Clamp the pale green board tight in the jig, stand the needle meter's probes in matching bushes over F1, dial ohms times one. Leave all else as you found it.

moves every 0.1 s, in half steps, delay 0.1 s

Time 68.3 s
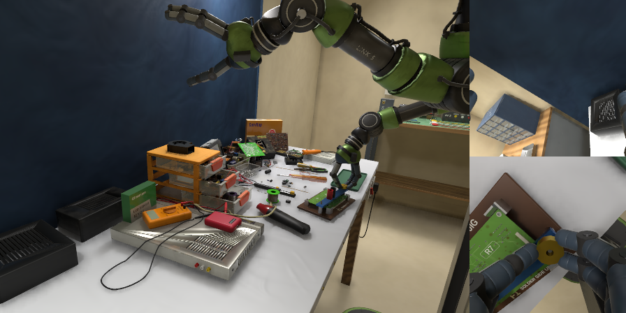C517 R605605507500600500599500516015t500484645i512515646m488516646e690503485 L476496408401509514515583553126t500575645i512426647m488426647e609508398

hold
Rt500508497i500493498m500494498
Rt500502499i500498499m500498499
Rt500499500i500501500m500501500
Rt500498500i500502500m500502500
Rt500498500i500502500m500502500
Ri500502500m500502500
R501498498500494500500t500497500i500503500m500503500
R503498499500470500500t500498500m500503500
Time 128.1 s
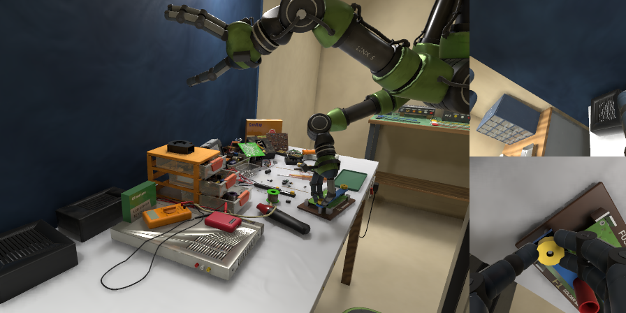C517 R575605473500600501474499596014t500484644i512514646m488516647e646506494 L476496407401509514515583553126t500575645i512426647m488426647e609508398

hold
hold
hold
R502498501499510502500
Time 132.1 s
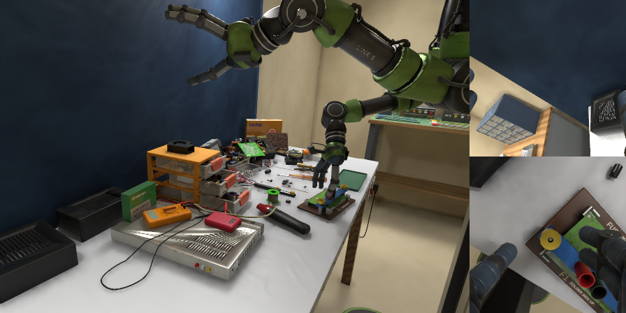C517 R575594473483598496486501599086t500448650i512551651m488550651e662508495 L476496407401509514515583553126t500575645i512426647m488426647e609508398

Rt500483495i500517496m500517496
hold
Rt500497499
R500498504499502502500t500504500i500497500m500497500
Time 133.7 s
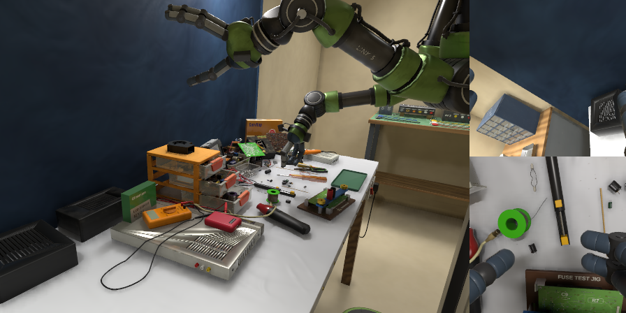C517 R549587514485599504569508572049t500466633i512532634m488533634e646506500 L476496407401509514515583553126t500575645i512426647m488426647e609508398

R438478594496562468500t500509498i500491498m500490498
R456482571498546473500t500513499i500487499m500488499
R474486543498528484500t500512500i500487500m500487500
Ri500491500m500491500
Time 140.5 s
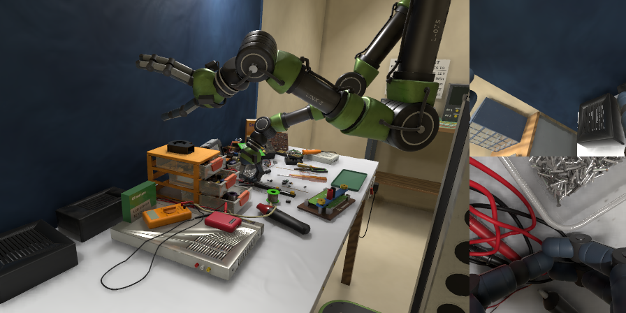C517 R521620540506600503591493541000t500496629i512503631m488506631e603518520 L459518418401509514515583553126t500575645i512426647m488426647e592529408

hold
hold
hold
R504490500
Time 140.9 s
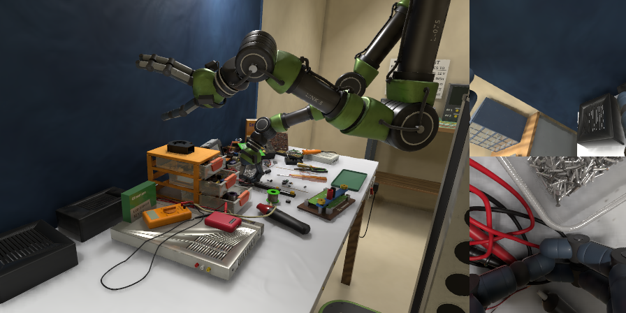C517 R521620540507600503591493541000t500497628i512502630m488503630e603518520 L459518418401509514515583553126t500575645i512426647m488426647e592529408

R508480497
R518470492
R533468488
R547466485
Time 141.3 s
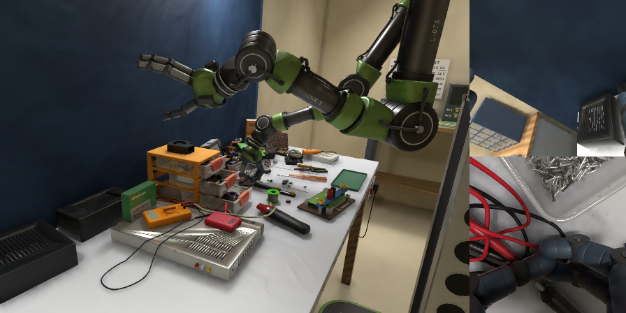C517 R523617540507600503591493541000t500497628i512502630m488503630e608521518 L459518418401509514515583553126t500575645i512426647m488426647e592529408

R557466482
R561464482
R564462481
R561456482500498500500
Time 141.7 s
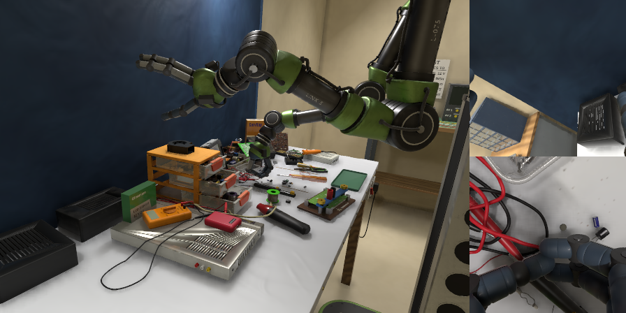C517 R532611537507600503591493541000t500497628i512502630m488503630e621526514 L459518418401509514515583553126t500575645i512426647m488426647e592529408

R560450481501492498500
R553440481501484498500
R548430478501476498500
R541420478500470500500
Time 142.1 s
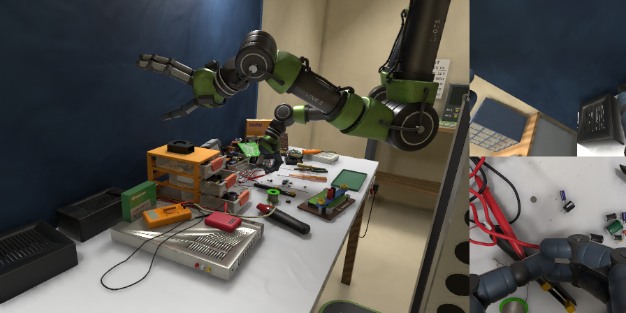C517 R541603534507600504588492547000t500497628i512502631m488503630e632528510 L459518418401509514515583553126t500575645i512426647m488426647e592529408

R536414476498464499500
R532408474498460499500
R531406472498456499500
R541416463498454499500
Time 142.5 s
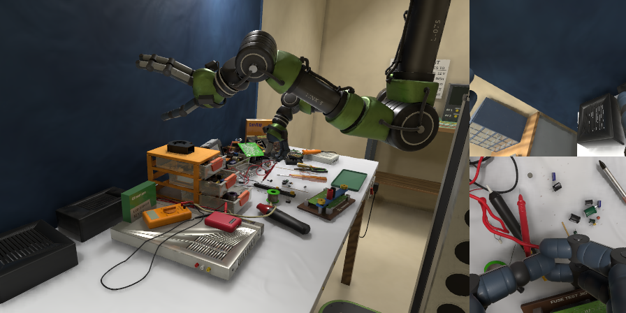C517 R546589530505600505576493564000t500497628i512502631m488503630e637529508 L459518418401509514515583553126t500575645i512426647m488426647e592529408

R551428454498452499500
R565444442499450497500
R571454436501450498500
R577462432501450498500
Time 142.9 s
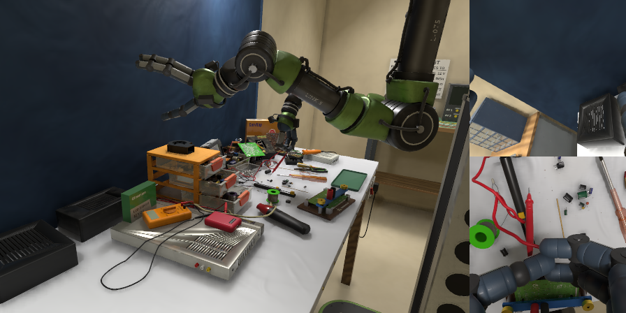C517 R553579523504600506560493580000t500497628i512502631m488503630e642529506 L459518418401509514515583553126t500575645i512426647m488426647e592529408

R578464430498450499500
R577468432498452499500
R576472434498452499500
R576476436498454499500
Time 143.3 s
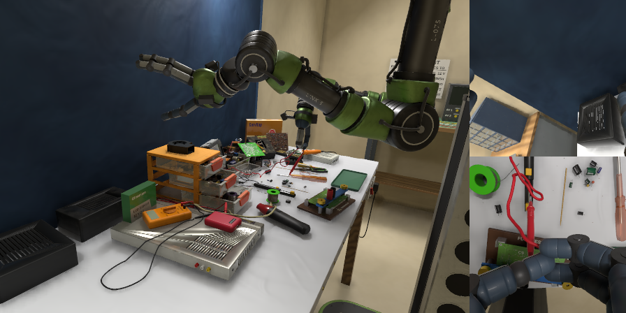C517 R565574512503600507536492593000t500497628i512502631m488503630e651529503 L459518418401509514515583553126t500575645i512426647m488426647e592529408

R574480435498454499500
R573482437498454499500
R573482437498454499500
R570484440498454499500
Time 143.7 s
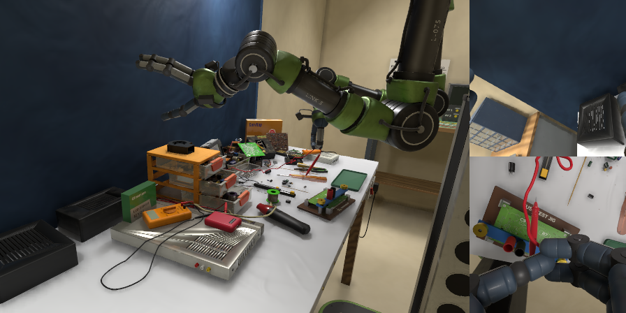C517 R576571502501600507512493599000t500497628i512502631m488503630e661528502 L459518418401509514515583553126t500575645i512426647m488426647e591529408

R566484443498458499500
R558488452500464500500
R545490464500474500500
R529494477500484500500
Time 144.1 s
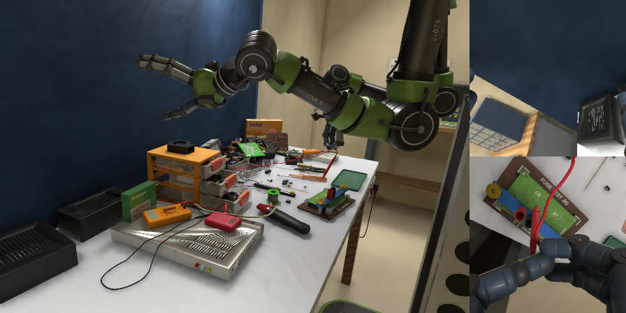C517 R587568493499600507488493599000t500497628i512502631m488503630e670525504 L459518418401509514515583553126t500575645i512426647m488426647e591529408

hold
R506498496498496499500
hold
hold
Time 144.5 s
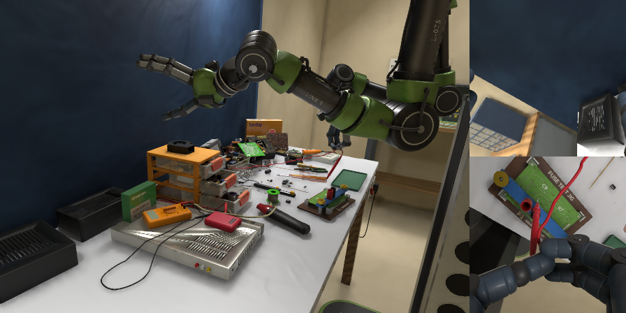C517 R589568492499600507484493598000t500497628i512502631m488503630e672525504 L459518418401509514515583553126t500575645i512426647m488426647e591529408

hold
R507502492
R514504486
R521506480
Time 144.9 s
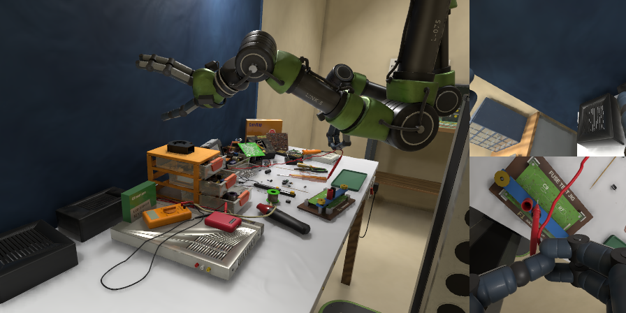C517 R589568491499600507484493598000t500497628i512502631m488503630e672525505 L459518418401509514515583553126t500575645i512426647m488426647e591529408

R522506479
R523508481
R520508482
hold
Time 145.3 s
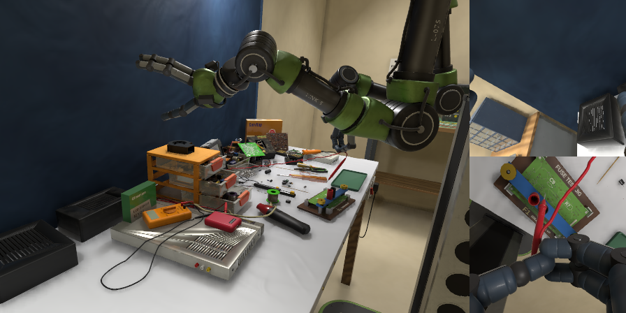C517 R592569488499600507484493598000t500497628i512502631m488503630e675524506 L459518418401509514515583553126t500575645i512426647m488426647e591529408

R509502493
hold
hold
hold
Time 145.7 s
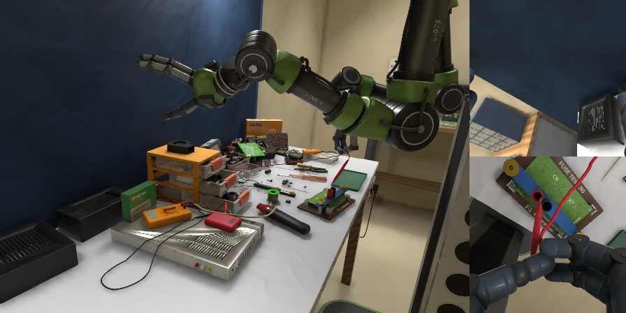C517 R593570487499600507484493598000t500497628i512502631m488503630e676524507 L459518418401509514515583553126t500575645i512426647m488426647e591529408

hold
hold
hold
R501500498
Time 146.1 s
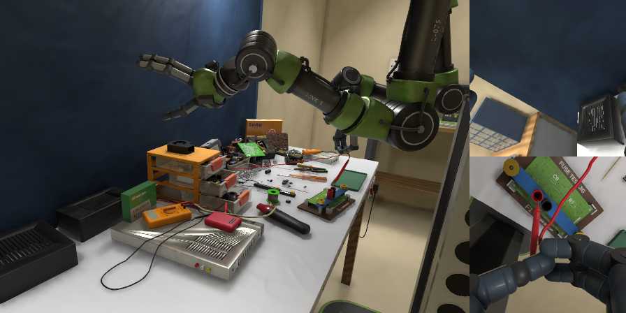C517 R593570487499600507484493598000t500497628i512502631m488503630e676524507 L459518418401509514515583553126t500575645i512426647m488426647e591529408

R502504496
R500508494
R500510496
R497512497
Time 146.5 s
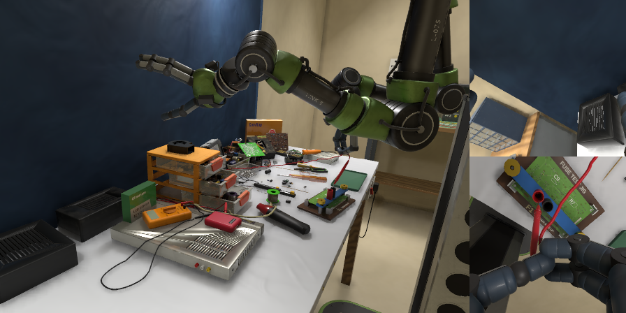C517 R593571487499600507484493598000t500497628i512502631m488503630e676524507 L459518418401509514515583553126t500575645i512426647m488426647e591529408

R496512498
R496514500
R497514501
R496514500
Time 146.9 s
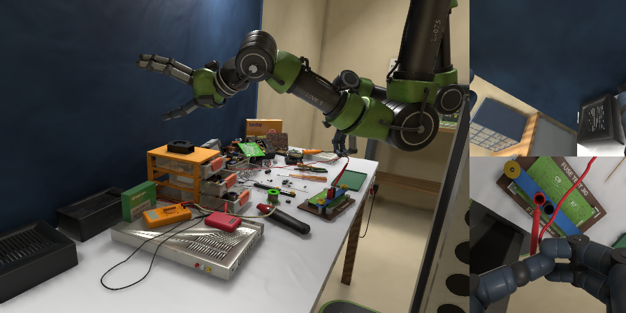C517 R592573487499600507484493598000t500497628i512502631m488503630e675524507 L459518418401509514515583553126t500575645i512426647m488426647e591529408

R496514500
R493512501
R490510503
R488506502
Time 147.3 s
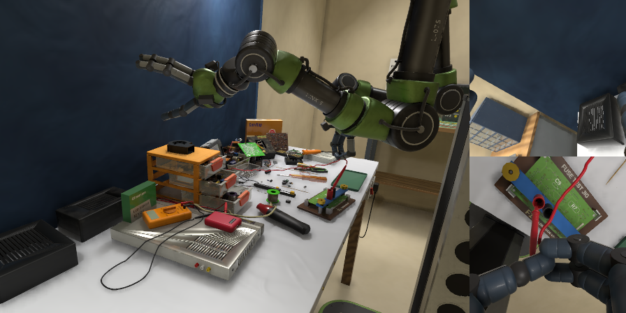C517 R591575487499600507484493598000t500497628i512502631m488503630e674524507 L459518418401509514515583553126t500575645i512426647m488426647e591529408

R487504501
R487504501
R488506502
R488506504
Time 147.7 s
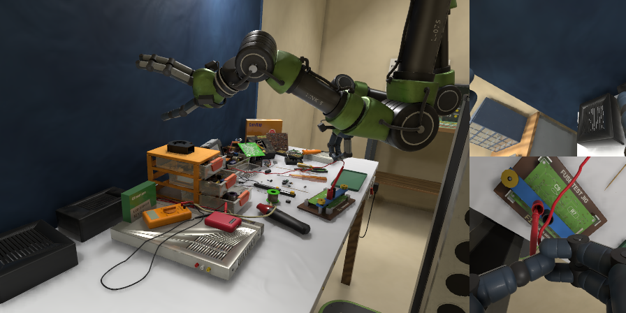C517 R589576487499600507484493598000t500497628i512502631m488503630e673525507 L459518418401509514515583553126t500575645i512426647m488426647e591529408

R488506504
R486504503
R488506502
R488506502
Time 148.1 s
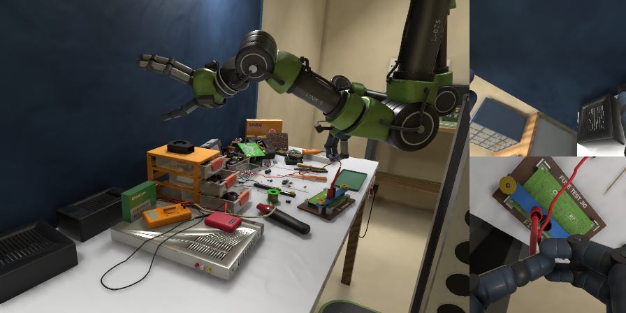C517 R586577488499600507484493598000t500497628i512502631m488503630e670526506 L459518418401509514515583553126t500575645i512426647m488426647e591529408

R489508500
R488508502
R488508502
R490508503
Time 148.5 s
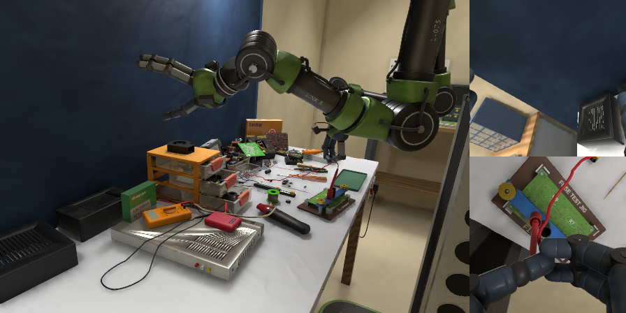C517 R585578488499600507484493598000t500497628i512502631m488503630e668526506 L459518418401509514515583553126t500575645i512426647m488426647e591529408

R491510501
R493512501
R496514500
R497514501
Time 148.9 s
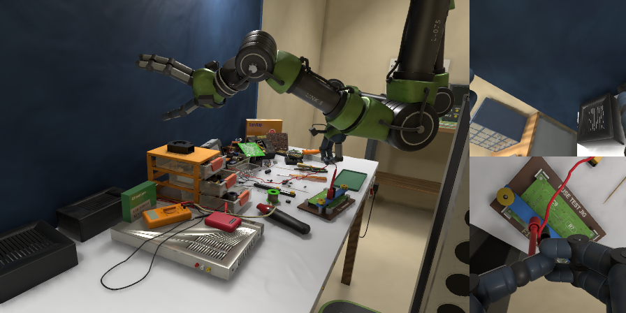C517 R583580488499600507484493598000t500497628i512502630m488503630e667526506 L459518418401509514515583553126t500575645i512426647m488426647e591529408

R500514500
R500514500
R500516500
hold
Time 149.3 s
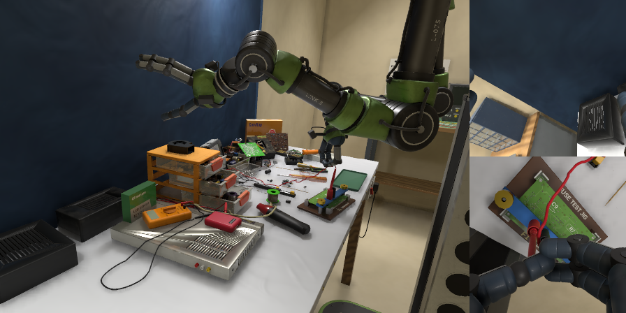C517 R582583488499600507484493598000t500497628i512502630m488503630e666527506 L459518418401509514515583553126t500575645i512426647m488426647e591529408

R502508501
hold
R503502499
hold
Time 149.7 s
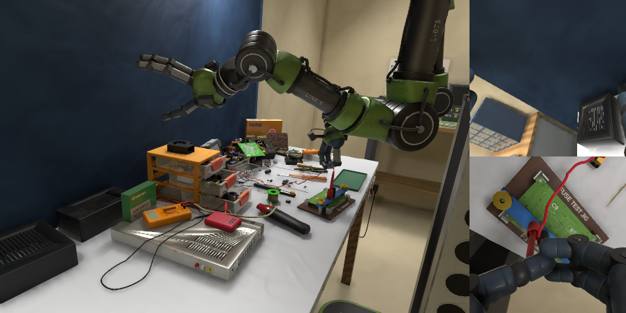C517 R582584488499600507484493598000t500497628i512502630m488503630e666527506 L459518418401509514515583553126t500575645i512426647m488426647e591529408

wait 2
R497496501
R495492502
R490492503
R490494503
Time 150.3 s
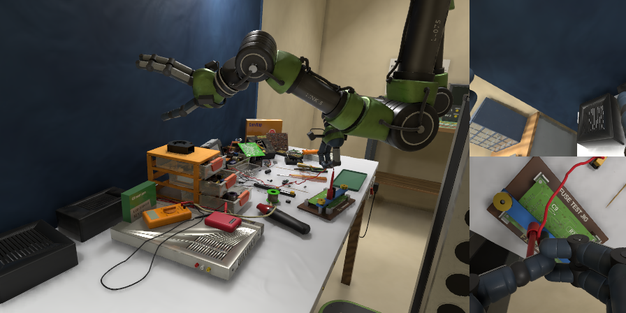C517 R582583488499600507484493598000t500497628i512502630m488503630e666527506 L459518418401509514515583553126t500575645i512426647m488426647e591529408

R493500501
R496506500
R497510501
R499512502
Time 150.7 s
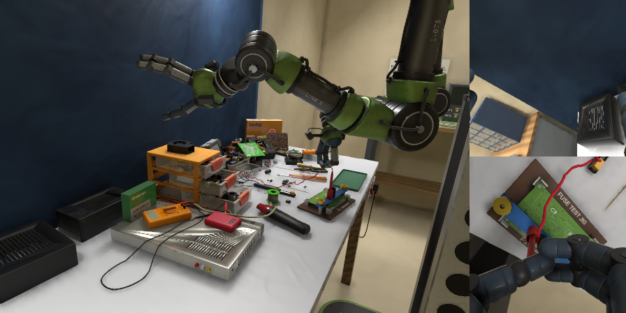C517 R580584489499600507484493598000t500497628i512502630m488503630e664527505 L459518418401509514515583553126t500575645i512426647m488426647e591529408

R499510502
R500506500t500511492
hold
hold
